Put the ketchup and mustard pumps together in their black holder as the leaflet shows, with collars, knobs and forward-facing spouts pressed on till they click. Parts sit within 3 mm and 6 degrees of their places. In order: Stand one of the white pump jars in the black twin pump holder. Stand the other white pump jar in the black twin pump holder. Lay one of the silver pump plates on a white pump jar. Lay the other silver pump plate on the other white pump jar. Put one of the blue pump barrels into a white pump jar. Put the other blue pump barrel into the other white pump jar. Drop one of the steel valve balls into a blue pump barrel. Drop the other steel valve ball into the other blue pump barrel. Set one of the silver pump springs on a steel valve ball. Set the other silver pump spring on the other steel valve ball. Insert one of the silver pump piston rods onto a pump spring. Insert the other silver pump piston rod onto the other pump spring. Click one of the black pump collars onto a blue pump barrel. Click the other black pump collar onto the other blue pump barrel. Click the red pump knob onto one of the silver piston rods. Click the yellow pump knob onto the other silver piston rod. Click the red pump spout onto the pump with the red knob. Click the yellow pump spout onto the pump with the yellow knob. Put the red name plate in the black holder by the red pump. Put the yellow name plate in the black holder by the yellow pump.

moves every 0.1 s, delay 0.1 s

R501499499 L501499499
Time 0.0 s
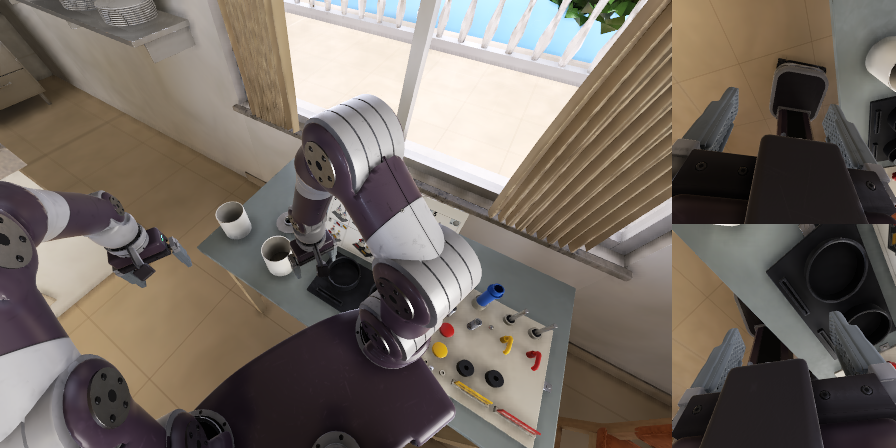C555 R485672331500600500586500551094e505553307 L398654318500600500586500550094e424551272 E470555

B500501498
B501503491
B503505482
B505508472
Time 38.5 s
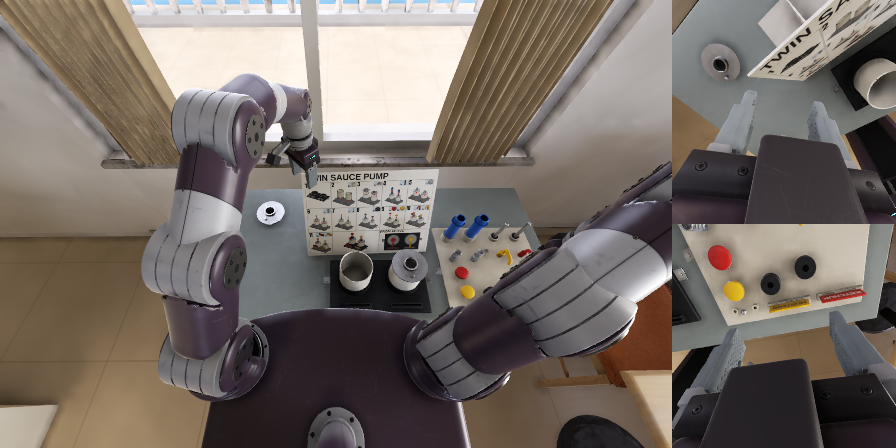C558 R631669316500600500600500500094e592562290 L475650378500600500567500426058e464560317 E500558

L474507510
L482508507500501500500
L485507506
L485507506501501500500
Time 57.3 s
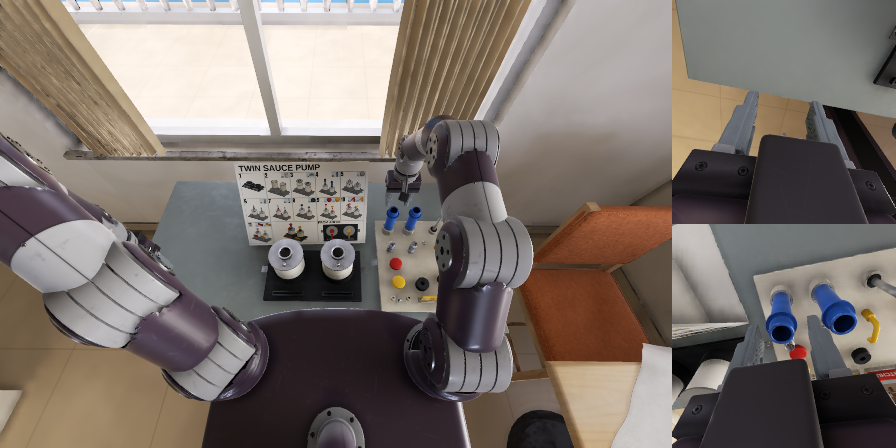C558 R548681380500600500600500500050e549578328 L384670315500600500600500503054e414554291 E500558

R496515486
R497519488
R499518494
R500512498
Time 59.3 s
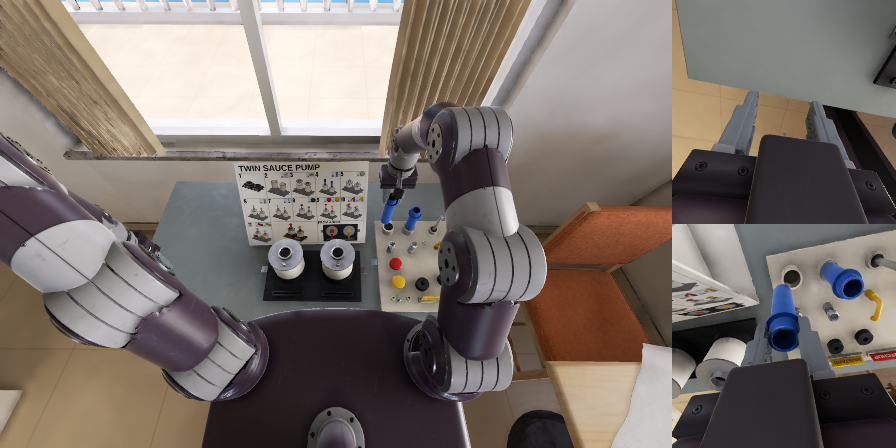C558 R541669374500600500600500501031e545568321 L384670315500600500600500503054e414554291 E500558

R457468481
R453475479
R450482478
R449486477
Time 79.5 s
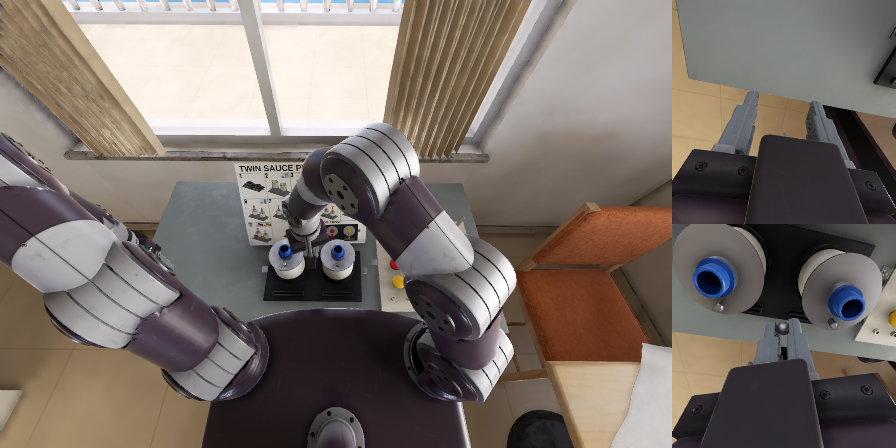C558 R482675329501600501593499537012e509563301 L384670315500600500600500502054e414555292 E500558

R461503510501520502500
R472502507501514501500
R486501503501508501500
R496500501
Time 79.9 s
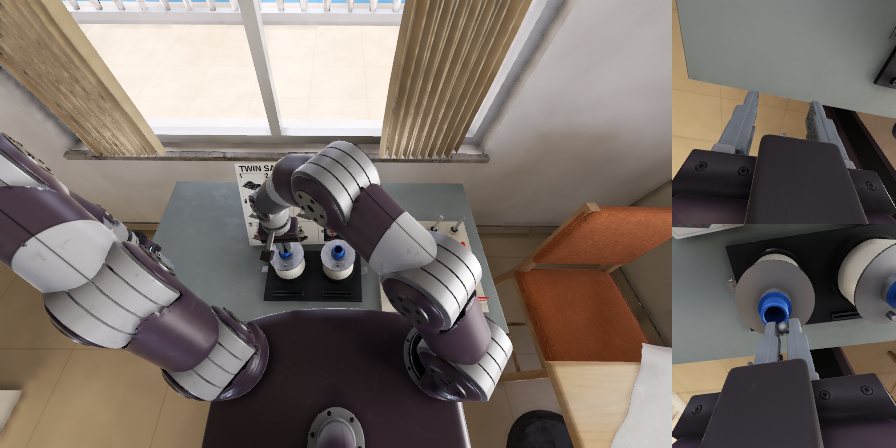C558 R463676334501600500600499504012e500571303 L384670315500600500600500502054e415554291 E500558

hold
hold
R501504500
R501508500
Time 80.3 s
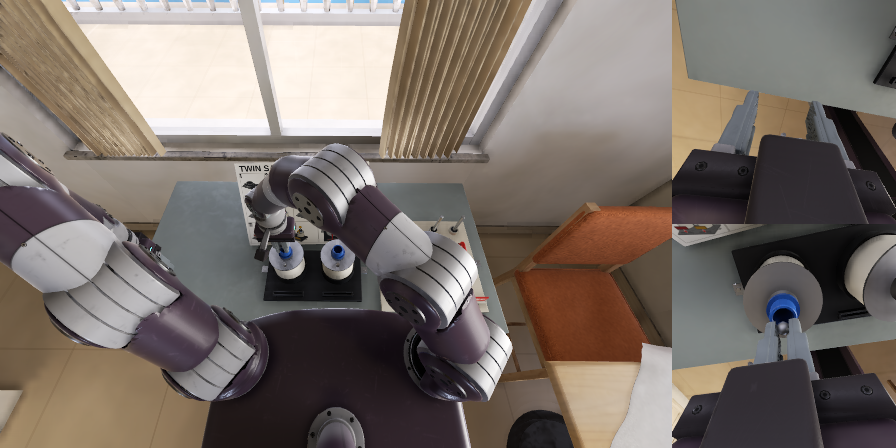C558 R461677335500600501600500501012e500571303 L384670315500600500600500503054e414554292 E500558

R501509500
R501506500500500500514
R501503499
hold
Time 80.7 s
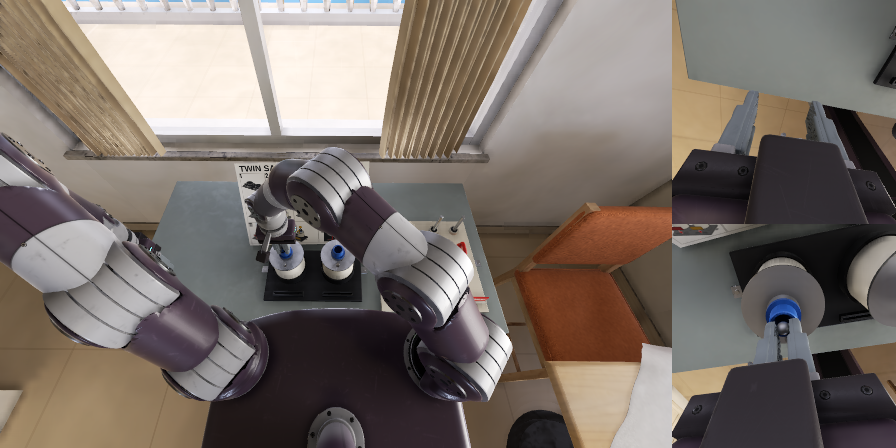C558 R461680335500600501600500501013e499574304 L384670315501600500600499503054e415554291 E500558

hold
hold
hold
hold
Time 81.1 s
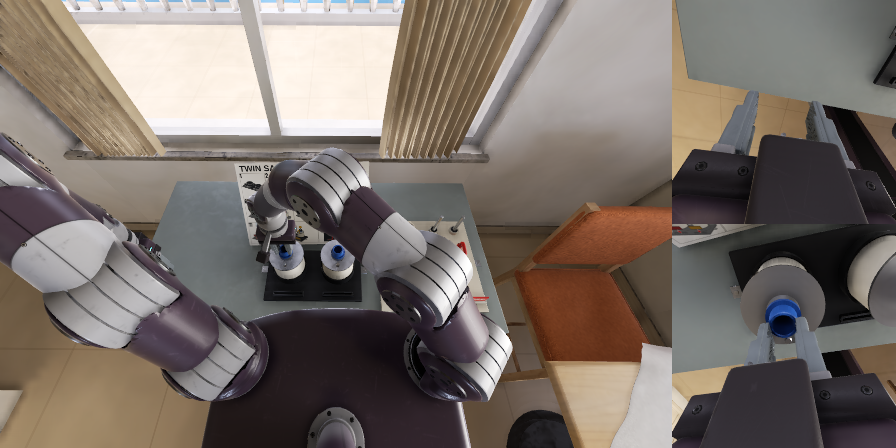C558 R461680335500600501600500501026e499574304 L384670315501600500600499502054e415555291 E500558

hold
R505491500
R511484502500501500500
R524486505500503500500
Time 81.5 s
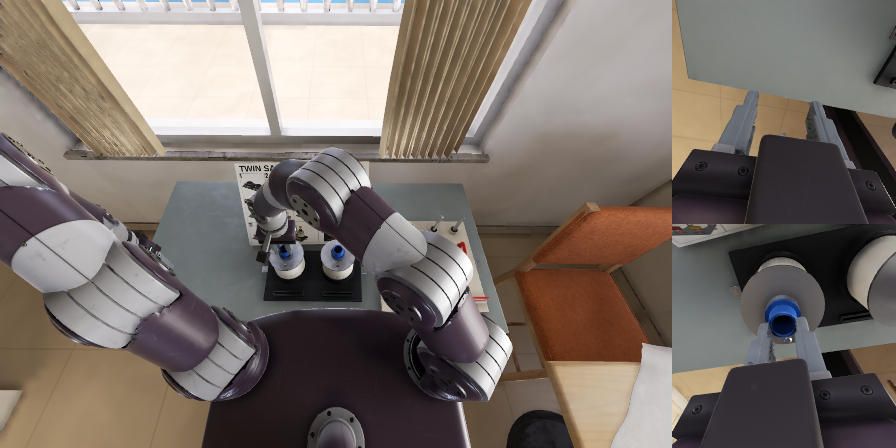C558 R462679335500600501600500501026e499573304 L384670315501600500600499502054e415555291 E500558

R536493506500505500504
R547497509500506500500
R553499510500506500500
R555499511500507500500
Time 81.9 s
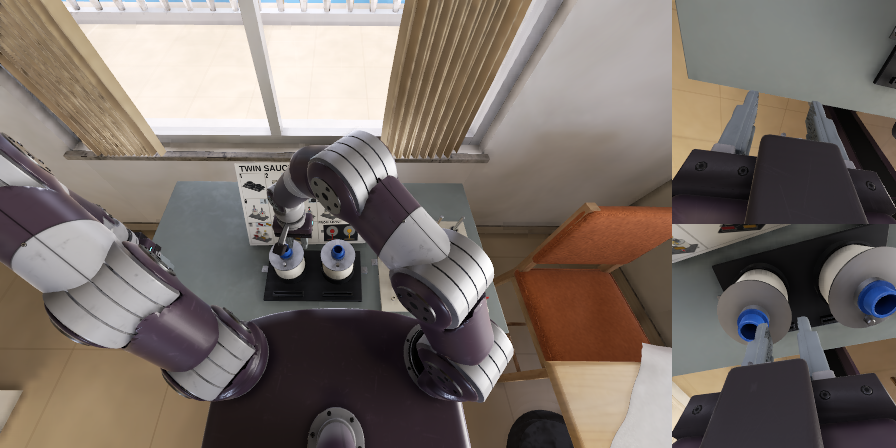C558 R475676338499600501600501495030e507567306 L384670315501600500600499502054e415555292 E500558

R555499510500507499500
R555501510500507499500
R555503511500507499500
R555507511500507499500
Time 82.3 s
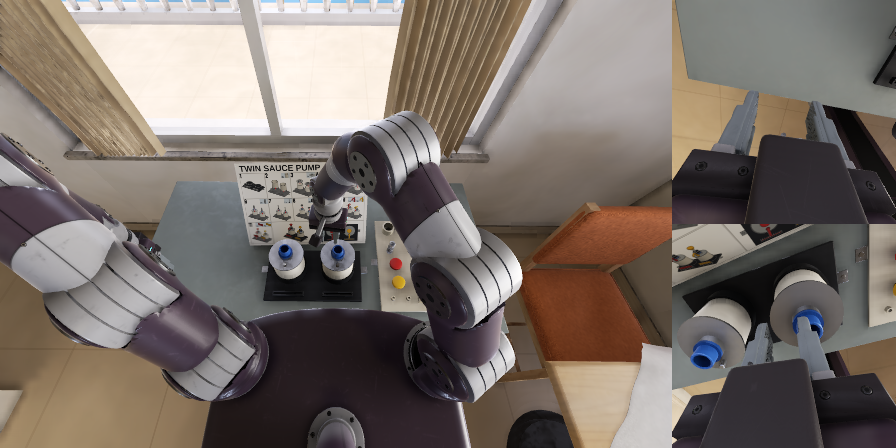C558 R497676344499600501599501485030e519563309 L384670315501600500600499503054e414555291 E500558

R555511510500507499500
R554514510500506499500
R553517510500506499500
R552518510500507499500
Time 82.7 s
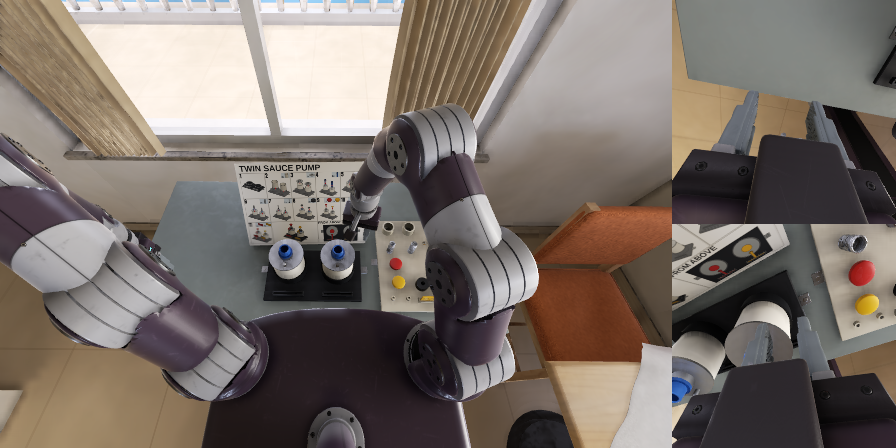C558 R519680349499600500597501476030e531564315 L384670315501600500600499503054e414555291 E500558

R552518510500507499500
R552519510500506499500
R552519510500506499500
R552519510500507499500
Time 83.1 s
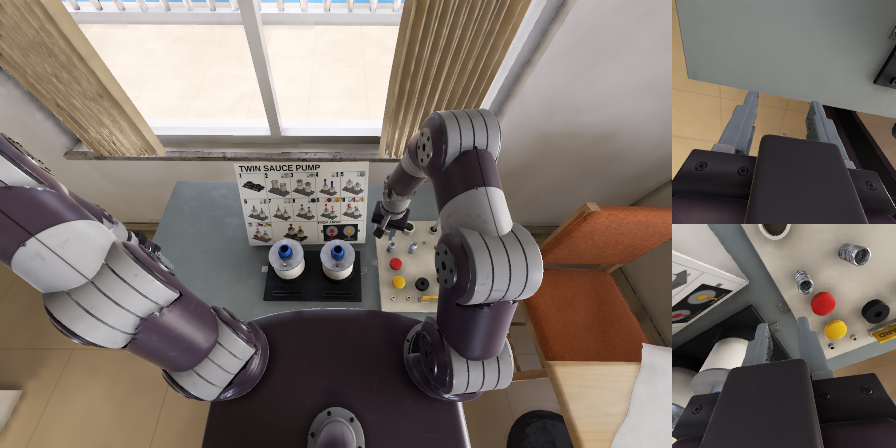C558 R540688354499600500594500467030e544570322 L384670315501600500600499503054e414555291 E500558

R553519511501507499500
R552520510501506499500
R550522510501506499500
R546526509500506499500
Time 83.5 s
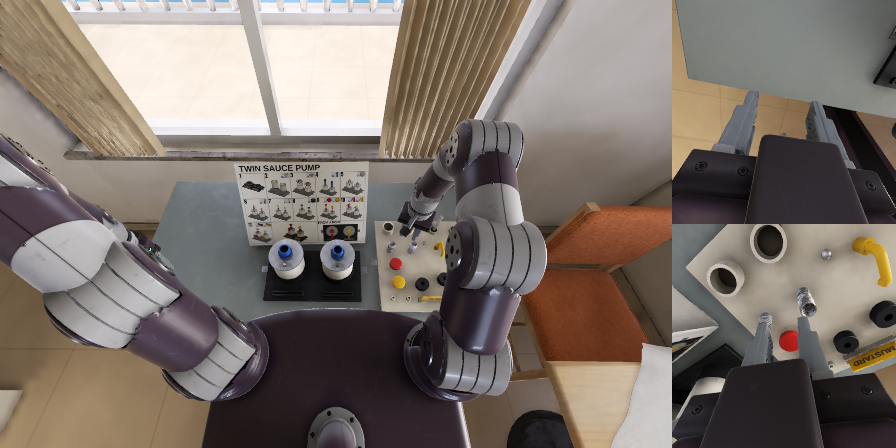C558 R558695358499600500591500459030e558578327 L384670315501600500600499503054e414555291 E500558

R541529508500505499500
R531526506501504499500
R521520504
R510510502
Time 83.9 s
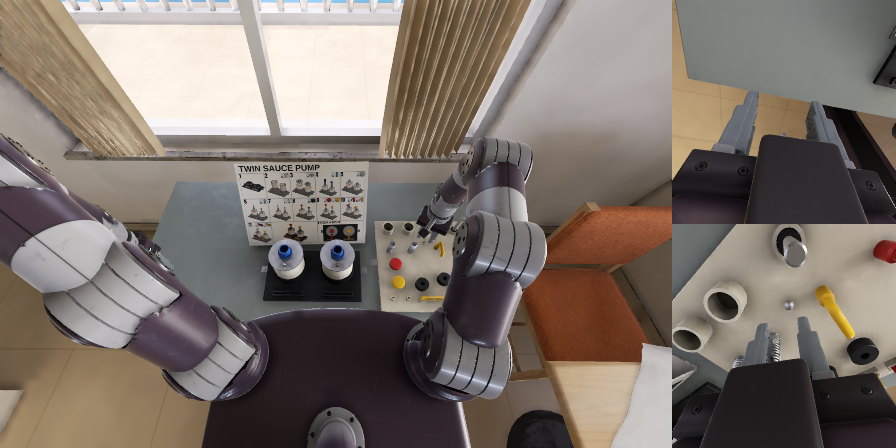C558 R577707362499600499588500452030e569590330 L383670315500600500600500502054e414555291 E500558

R503503500
R500500499500501500500
hold
hold
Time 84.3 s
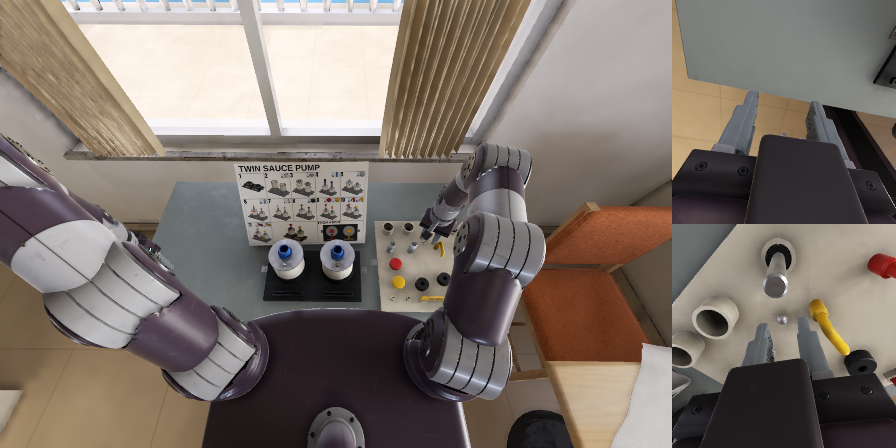C558 R580710363500600500587500451030e571593330 L384670315500600500600500503054e414555291 E500558

R500501499501496500500
R499503499501493500500
R498505499500491500500
R498506498500491500500
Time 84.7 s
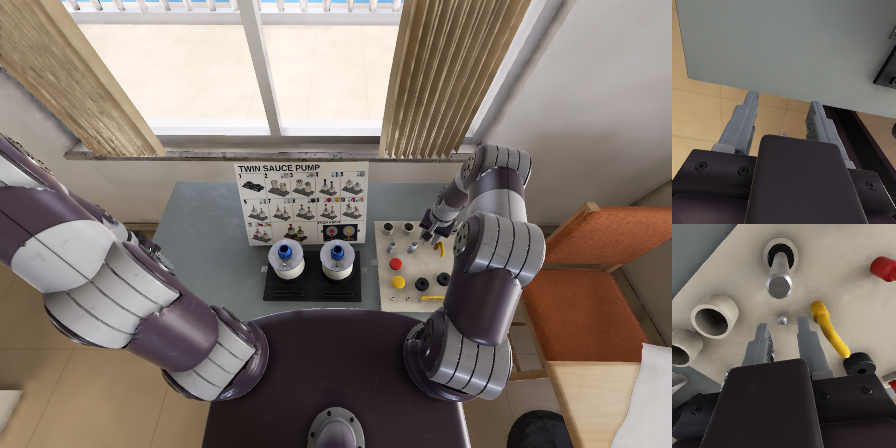C558 R580711363500600500589500455030e570594330 L384670315500600500600500502054e414555291 E500558

R498509498500492500500
R499512498501493500500
R499514499
R500514499
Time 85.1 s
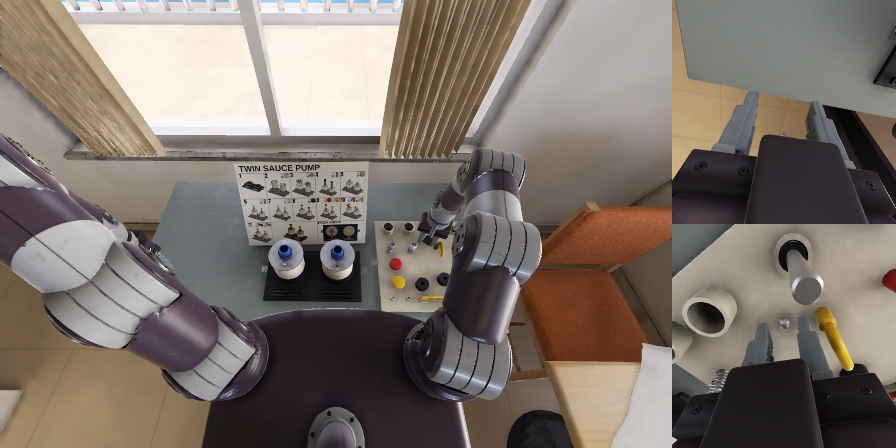C558 R579715363500600500594500466030e570597331 L384670315500600500600500502054e414555291 E500558

R500509499
hold
hold
R500499498500500500470
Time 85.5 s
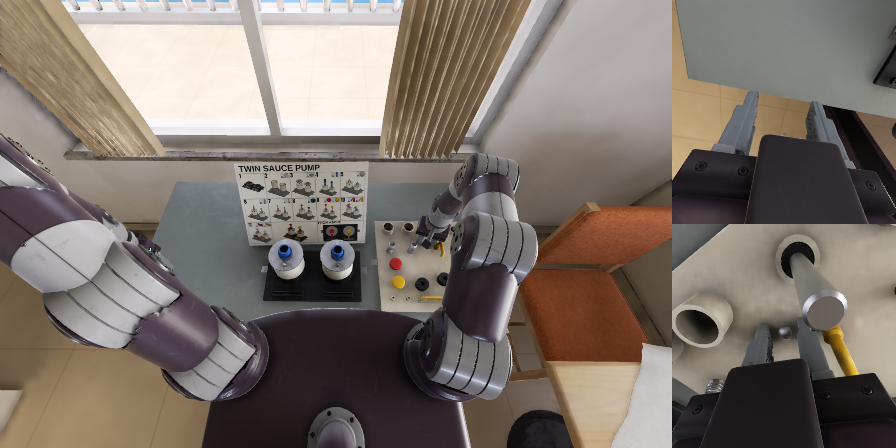C558 R579719363500600501594500467030e570600332 L384670315500600500600500502054e414555291 E500558

hold
hold
hold
hold
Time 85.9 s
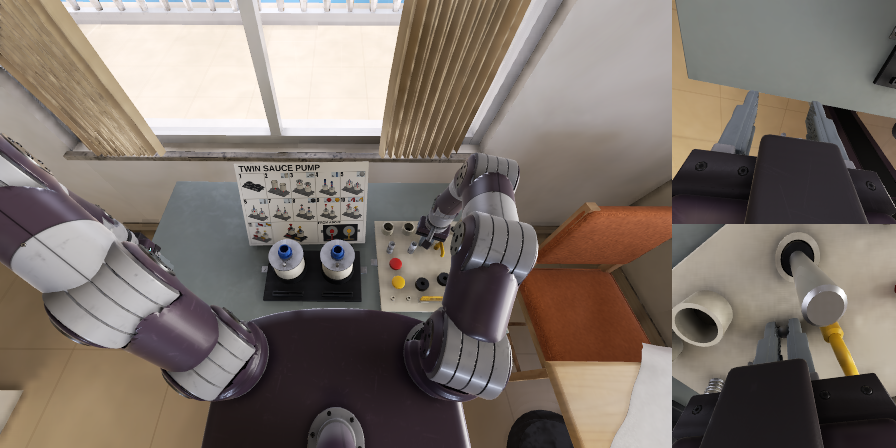C558 R579719363500600500594500467012e570600332 L384670315500600500600500503054e414555291 E500558

hold
R501484500
R500468500
R498456499500499500500
R493454497
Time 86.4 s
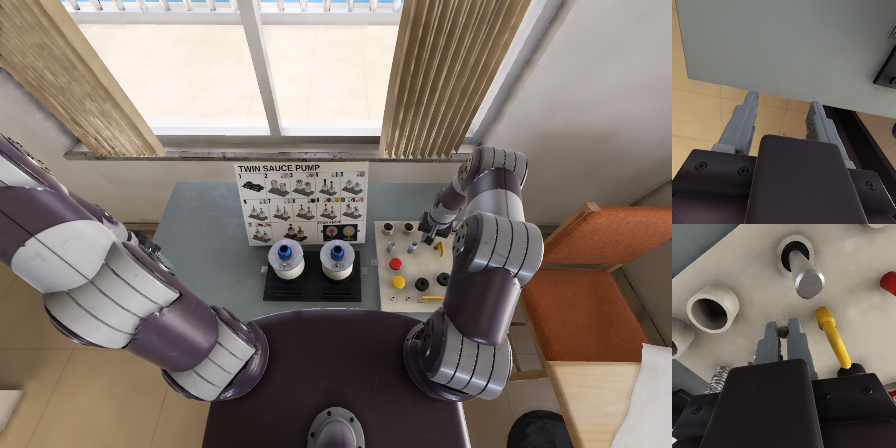C558 R578711363500600501594500467012e570595331 L383670315500600500600500502054e414555291 E500558

R481460493499498500500
R468470489499496500500
R457477486499494500500
R451479484499493501500
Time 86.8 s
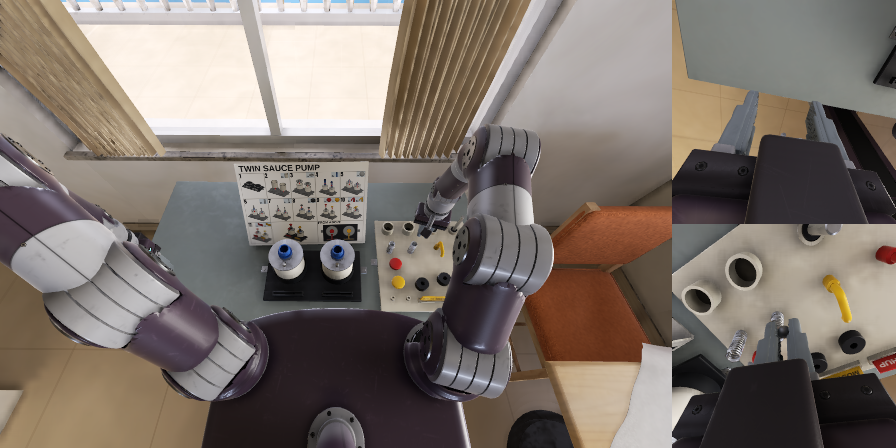C558 R569696360501600501596500471012e564580326 L384670315500600500600500502054e414555291 E500558

R448481483499493501500
R448481483500494501500
R448481482499494501500
R449481482499493501500
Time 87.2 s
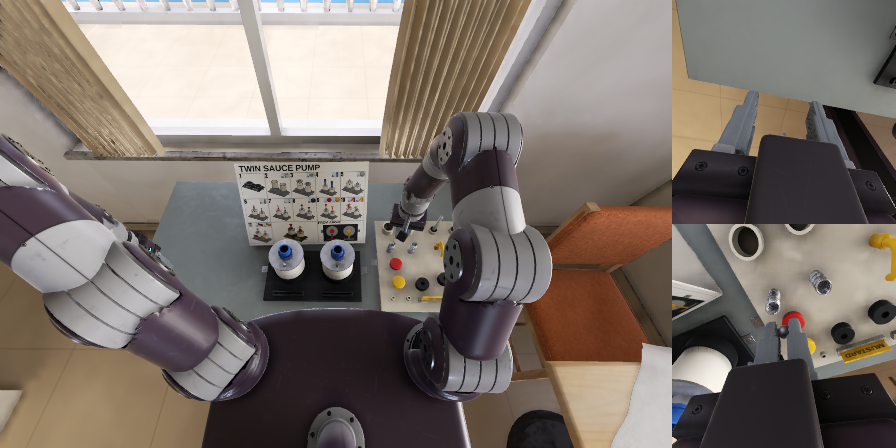C558 R548688353501600501598499480012e550571322 L384670315500600500600500502054e414555291 E500558

R449482482499493501500
R448482482500493501500
R448482483500493501500
R448483483499493501500
